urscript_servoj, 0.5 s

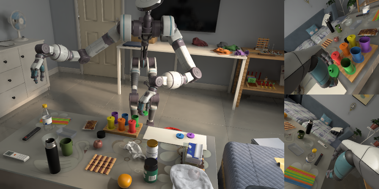R joints 19 51 47 89 60 -73 -16, 520 -852 354, 7 -1 -100, 96 -25 7, 27, tips 21 25 153, 22 90 154, 9 54 93. L joints 66 28 -58 104 30 -63 21, 675 -43 160, 1 0 -100, -78 63 0, 52, tips 21 -19 153, 30 -92 154, 5 -90 155. Torso joints 348. Camera 2145 -167 967, -91 7 -41, 6 100 3
servoj([0.3362, 0.8891, 0.8259, 1.5450, 1.0391, -1.2701, -0.2819]) # right
rq_move(198) # right
set_thumb([0.021, 0.025, 0.153]) # right
set_index([0.022, 0.090, 0.154]) # right
set_middle([0.009, 0.054, 0.093]) # right
servoj([1.1580, 0.4843, -1.0141, 1.8134, 0.5174, -1.1004, 0.3751]) # left
rq_move(144) # left
set_thumb([0.021, -0.019, 0.153]) # left
set_index([0.030, -0.092, 0.154]) # left
set_middle([0.005, -0.090, 0.155]) # left
set_torso([0.348])

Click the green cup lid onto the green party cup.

set_thumb([0.021, 0.026, 0.153]) # right
set_middle([0.009, 0.054, 0.092]) # right
servoj([1.2514, 0.4547, -1.1036, 1.7439, 0.7752, -1.0193, 0.0337]) # left
rq_move(176) # left
set_thumb([0.022, -0.030, 0.152]) # left
set_index([0.030, -0.085, 0.153]) # left
set_middle([0.006, -0.087, 0.154]) # left
